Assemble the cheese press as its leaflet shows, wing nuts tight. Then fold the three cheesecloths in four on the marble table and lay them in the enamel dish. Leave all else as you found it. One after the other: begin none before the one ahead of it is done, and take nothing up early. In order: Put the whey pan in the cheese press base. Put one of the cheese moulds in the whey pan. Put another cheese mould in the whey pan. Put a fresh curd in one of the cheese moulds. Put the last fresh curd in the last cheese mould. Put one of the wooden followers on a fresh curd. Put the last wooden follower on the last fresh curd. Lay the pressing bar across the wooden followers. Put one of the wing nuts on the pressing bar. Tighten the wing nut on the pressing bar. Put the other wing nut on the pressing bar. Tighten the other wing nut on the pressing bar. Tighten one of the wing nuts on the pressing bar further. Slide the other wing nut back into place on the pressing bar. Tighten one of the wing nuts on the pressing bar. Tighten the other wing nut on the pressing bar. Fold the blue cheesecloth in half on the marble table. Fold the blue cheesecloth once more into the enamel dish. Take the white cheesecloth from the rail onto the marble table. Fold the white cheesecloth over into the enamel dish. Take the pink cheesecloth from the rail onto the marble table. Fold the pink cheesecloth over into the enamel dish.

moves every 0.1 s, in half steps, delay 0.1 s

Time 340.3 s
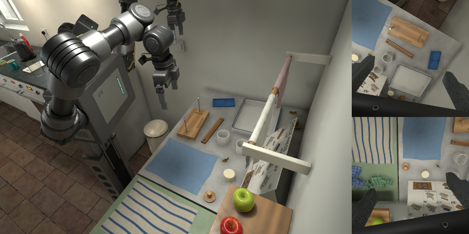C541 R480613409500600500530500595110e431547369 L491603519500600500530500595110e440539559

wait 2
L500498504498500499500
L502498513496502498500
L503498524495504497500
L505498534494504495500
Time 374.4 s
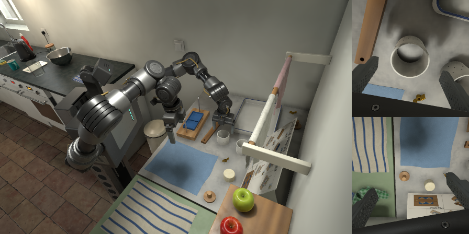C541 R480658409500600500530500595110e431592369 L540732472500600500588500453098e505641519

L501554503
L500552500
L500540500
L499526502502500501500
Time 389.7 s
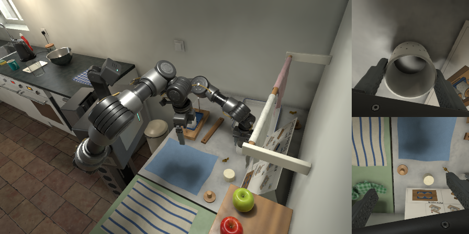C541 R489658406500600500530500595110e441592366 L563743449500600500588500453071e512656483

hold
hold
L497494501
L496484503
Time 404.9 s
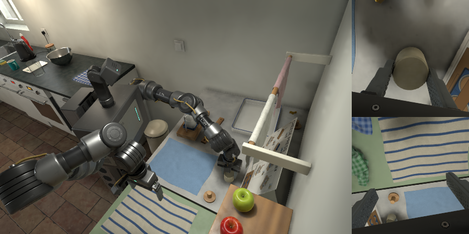C541 R448674351500600500412500547110e393600321 L536747407500600500588500452052e497660455

L498482504
L497466505
L495452509
L495444522500498500500e519444537
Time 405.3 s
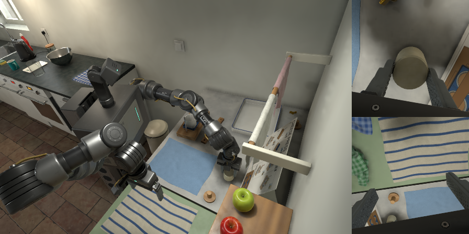C541 R449674351500600500412500547110e393600321 L535741408500600500588500452052e498655457

L494446537
L492456559
L490466574499500502500
L492474588
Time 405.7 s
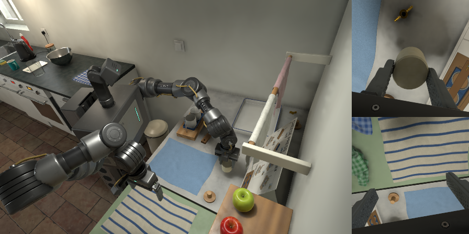C541 R448674351500600501412500547110e393600321 L534733416500600500588500453052e503647466

L491478595
L490480596e528468605
L489480598e520468603
L490480596
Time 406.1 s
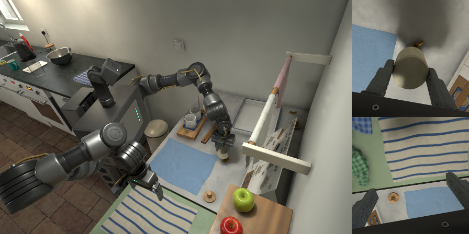C541 R449674352500600501412500547110e393600321 L532728437500600499588500453052e511638493

L489480598
L490480596
L489480598
L490480596
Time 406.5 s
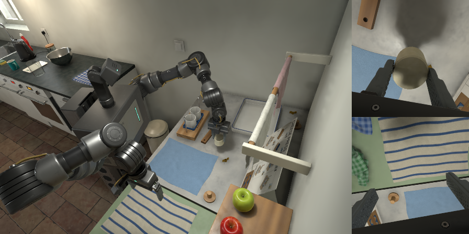C541 R449674352500600501412500547110e392600321 L530725457500600499588500453052e513635513

L490480596e488480591
L490480596
L490480596
L489480598
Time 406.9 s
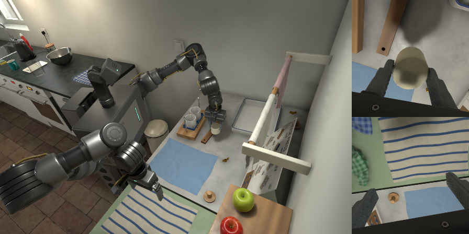C541 R449674351500600501412500547110e392600321 L528721476500600499588500453052e510631532

L491482599
L490482596
L486482592e463492582
L477484587e460492581
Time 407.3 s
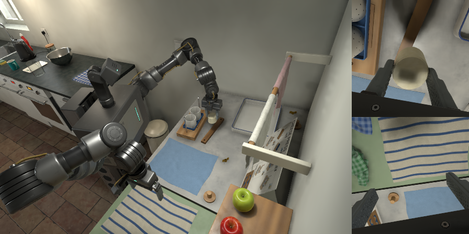C541 R449674352500600500412500547110e392600321 L526717495500600499588500453052e504631550

L467486580e456488574
L454492571e454486566
L446496564e455492564
L439498560e456508567
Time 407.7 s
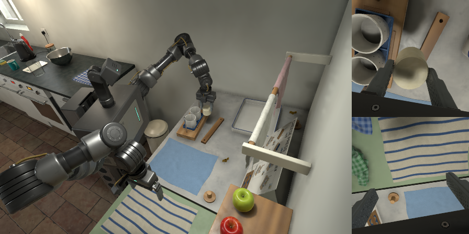C541 R449674352500600500412500547110e393600321 L519716509500600499588500453052e497629561

L438498558e457516565
L441502552e458516559
L447504545
L460508533
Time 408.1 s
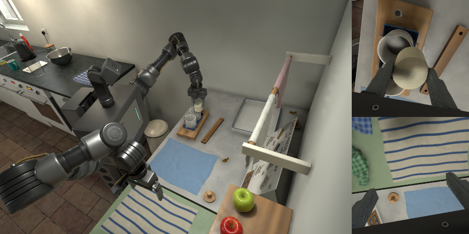C541 R449674352500600500412500547110e393600321 L505716521500600499588500453052e486632577

L474510523
L487510511
L495508504
L500504500
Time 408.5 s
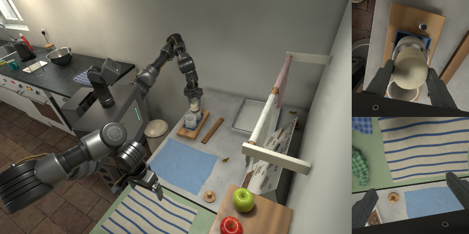C541 R449674352500600500412500547110e393600321 L502718524500600500588500453052e484635580

hold
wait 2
L500502500
L500506500
L500512500
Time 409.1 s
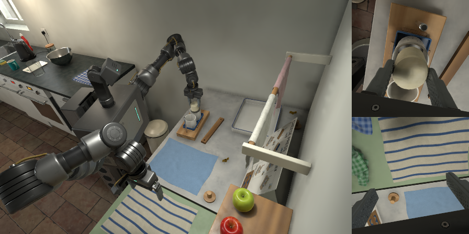C541 R449674352500600500412500547110e393600321 L502719524500600500588500453052e484635580

L498516499
L498522499
L498526499
L501524498
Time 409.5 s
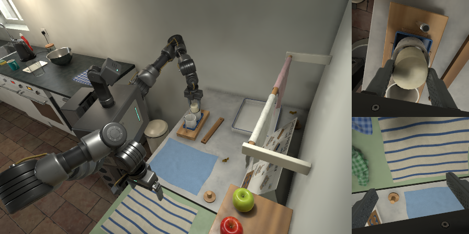C541 R449674352500600500412500547110e393600321 L502722524500600500588500453052e486637580

L500520500
L500514500
L500510500
hold
